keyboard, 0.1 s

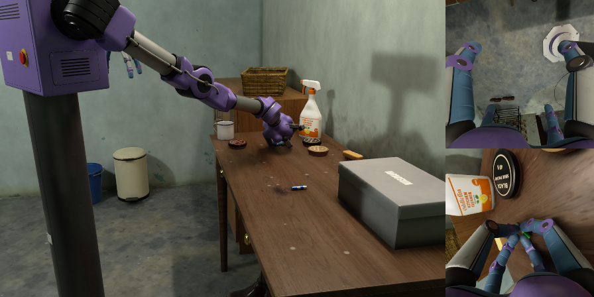R 261 494 1670, 35 67 66, -85 52 -9, 12, tips 0 -14 176, 18 -4 177, -3 17 177, -14 0 174. L -472 190 1774, 0 100 0, 68 0 -73, 195, tips 0 110 179, 110 0 179, 0 -110 179, -110 0 179. Camera 516, -1 30 95, 100 2 0

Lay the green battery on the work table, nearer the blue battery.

R> r4 x12
